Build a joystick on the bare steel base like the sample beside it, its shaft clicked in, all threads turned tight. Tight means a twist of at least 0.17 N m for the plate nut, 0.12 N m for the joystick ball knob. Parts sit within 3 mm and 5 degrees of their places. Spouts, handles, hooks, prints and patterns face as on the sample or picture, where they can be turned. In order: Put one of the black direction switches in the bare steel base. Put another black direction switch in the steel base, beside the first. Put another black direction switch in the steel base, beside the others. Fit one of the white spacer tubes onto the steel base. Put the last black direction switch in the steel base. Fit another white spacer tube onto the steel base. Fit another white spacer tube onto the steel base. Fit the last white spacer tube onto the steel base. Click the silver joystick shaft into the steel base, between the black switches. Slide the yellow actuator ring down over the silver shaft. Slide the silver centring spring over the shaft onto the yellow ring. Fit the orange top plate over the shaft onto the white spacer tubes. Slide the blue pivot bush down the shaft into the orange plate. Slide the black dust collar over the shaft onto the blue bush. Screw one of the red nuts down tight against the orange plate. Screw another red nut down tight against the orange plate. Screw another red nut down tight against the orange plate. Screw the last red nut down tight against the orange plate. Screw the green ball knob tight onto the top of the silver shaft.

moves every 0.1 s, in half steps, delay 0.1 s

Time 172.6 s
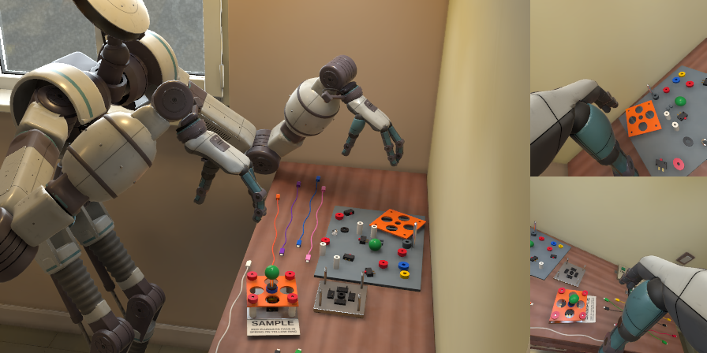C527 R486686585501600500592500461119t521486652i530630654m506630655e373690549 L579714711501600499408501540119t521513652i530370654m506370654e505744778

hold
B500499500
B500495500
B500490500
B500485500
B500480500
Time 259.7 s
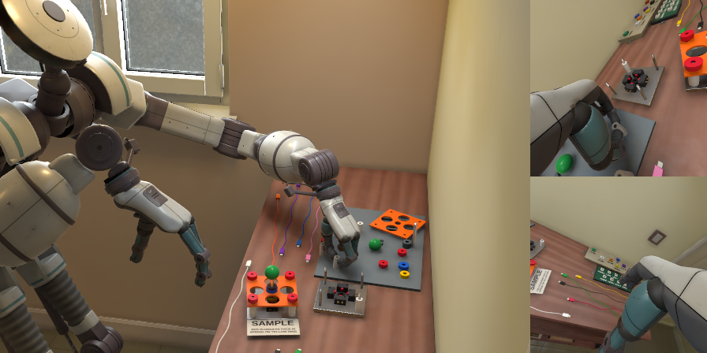C527 R461686527501600500592500461119t521486652i530630654m506630655e348690491 L552758639500600500440501580001t524458633i527427635m509446584e481723757

L500492500i500504499m500500497
L500484500
L498474494m500499498
L493466487498498501500
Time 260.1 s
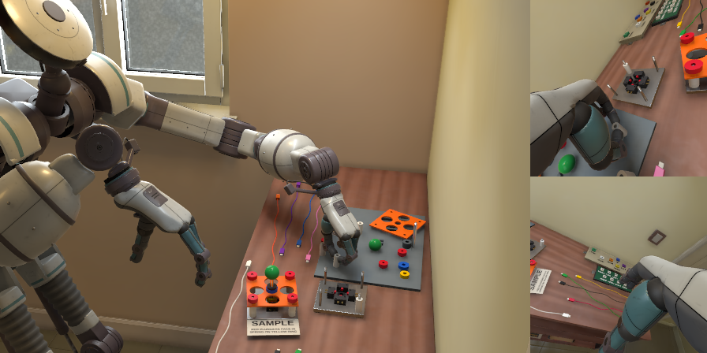C527 R461686527501600500592500461119t521486652i530630654m506630655e348690491 L552756639501600500440501580001t524458633i527427636m509446581e481723757

L487460475497498499500
L482458462i501504498m500498499
L478456448497500497500
L473456442497498497500
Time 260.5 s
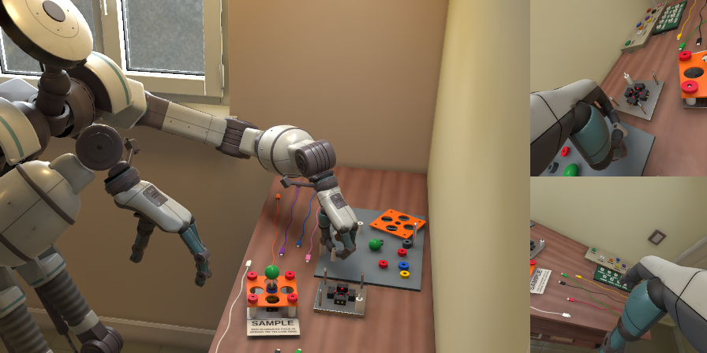C527 R461686527501600500592500461119t521486652i530630654m506630655e348690491 L549748633501600498439502579002t524458633i527427636m509445579e483722755

L472460444497498497500
L476466451e518496468
L482480462497500499500e513498476
L488494470497500499500e506502481
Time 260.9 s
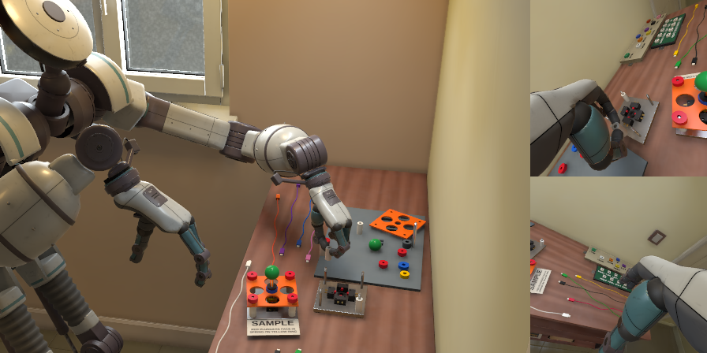C527 R461686527501600500592500461119t521486652i530630654m506630655e348690491 L544740622503600496438505578002t524458633i527428635m509444579e487722747

L492506484
L496514495
hold
hold
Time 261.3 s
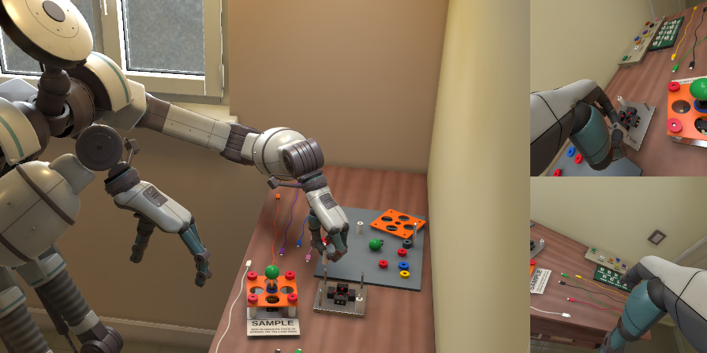C527 R461686527501600500592500461119t521486652i530630654m506630655e348690491 L542742619503600495438506578002t524458633i527428635m509444579e487722745

L502500499
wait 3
L501502502
L501506502
L500510500
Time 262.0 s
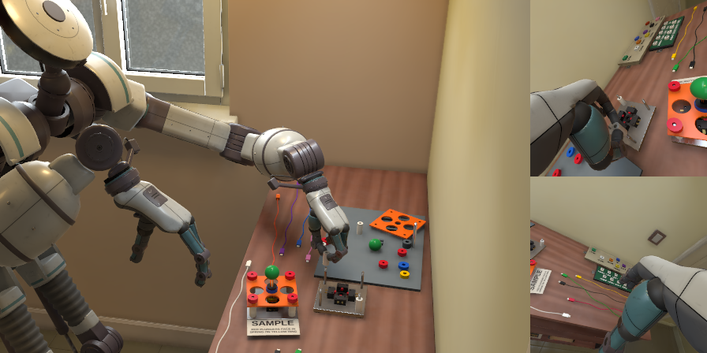C527 R461686527501600500592500461119t521486652i530630654m506630655e348690491 L543742619504600495438506578002t524458633i527428635m509444579e487723745

L500510500
L500508500
L500506500
L500506500
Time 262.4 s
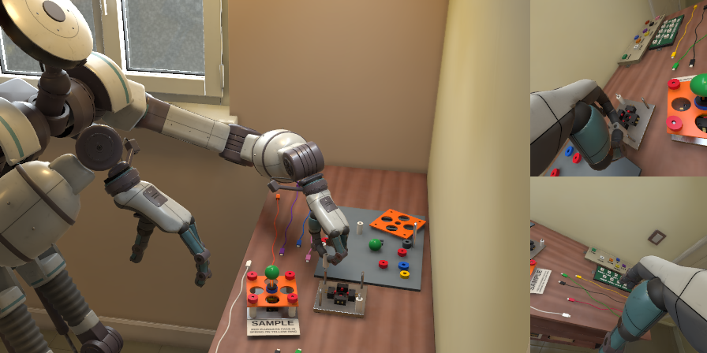C527 R461686527501600500592500461119t521486652i530630654m506630655e348690491 L543743620504600495438506578002t524458633i527428635m509444579e486723745

L498508501
L498510501
L500512500
L500514500
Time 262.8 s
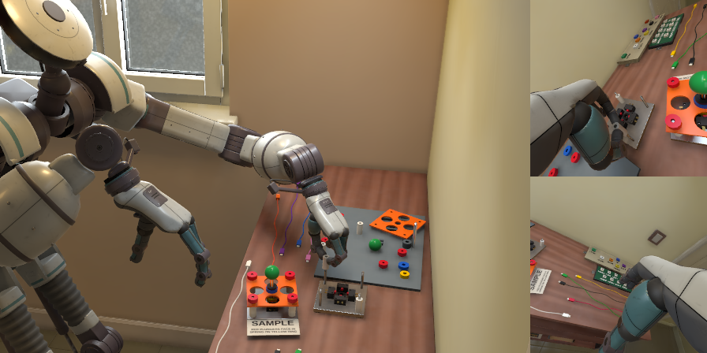C527 R461686527501600500592500461119t521486652i530630654m506630655e348690491 L543745620504600495438506578002t524458633i527428635m509444579e486724745

L500514500
L500512500
L500512500
L500516500
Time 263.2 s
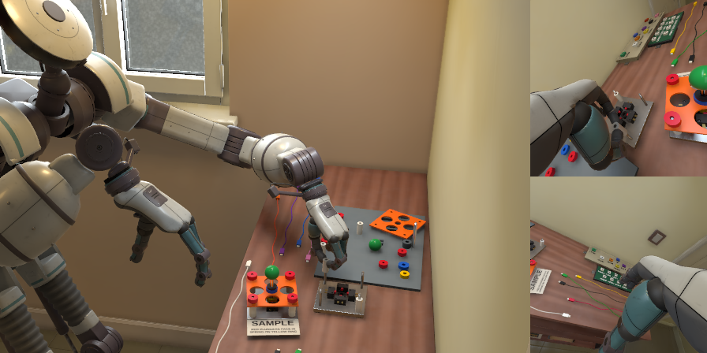C527 R461686527501600500592500461119t521486652i530630654m506630655e348690491 L543747620504600495438506578002t524458633i527428635m509444579e485725746

L500500500
hold
L500488500
hold
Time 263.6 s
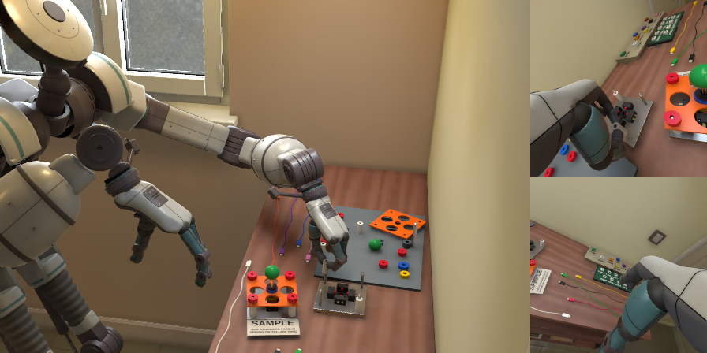C527 R461686527501600500592500461119t521486652i530630654m506630655e348690491 L543747620504600495438506578002t524458633i527428635m509444579e485725746

hold
hold
L500496500
L500494500
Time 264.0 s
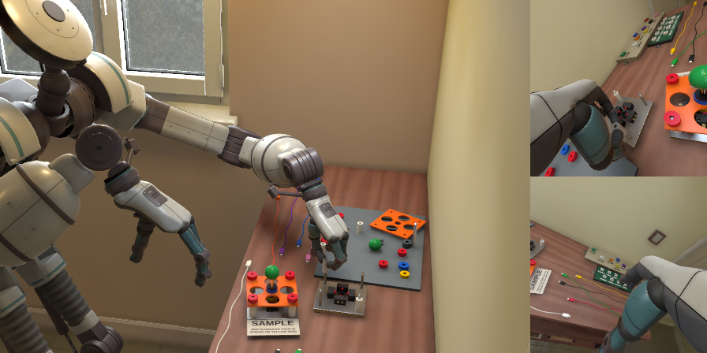C527 R461686527501600500592500461119t521486652i530630654m506630655e348690491 L543747620504600495438506578002t524458633i527428635m509444579e485725746

hold
hold
hold
L499500498
